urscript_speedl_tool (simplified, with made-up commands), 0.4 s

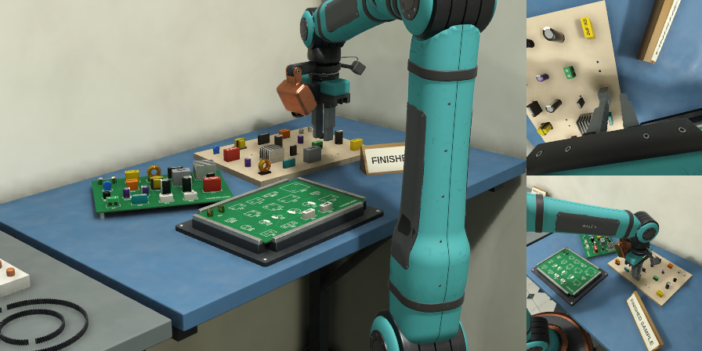R 120 523 1785, 0 100 0, 65 0 -76, 21. Base. Camera 601, 0 33 95, 100 1 0

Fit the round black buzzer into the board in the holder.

speedl(in_tool([0.179, -0.192, 0.011, -0.01, 0.00, 0.06]), a=5)
rq_move(206)
set_base([0.000, 0.000, 0.000])
